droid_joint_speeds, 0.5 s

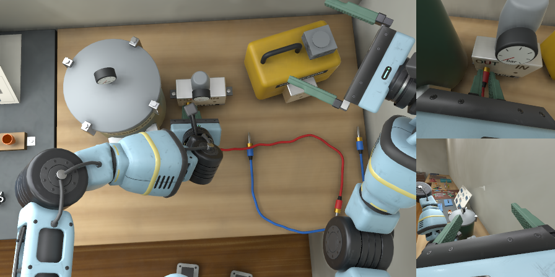R joints 67 -8 9 85 62 -91 119, 583 -58 497, 33 94 -11, 89 -27 37, 110. L joints 92 16 -124 87 34 -70 -73, 558 142 63, 66 26 -70, 20 -97 -17, 14. Torso joints 509. Base. Camera 318 59 1090, 17 3 -98, 15 -99 0

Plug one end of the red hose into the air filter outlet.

[-0.01, 0.00, 0.00, 0.05, 0.00, -0.01, 0.03, 0.00, 0.01, 0.03, -0.01, 0.19, -0.05, -0.13, 0.10, 1.00, 0.000, 0.002, 0.000, -0.001]
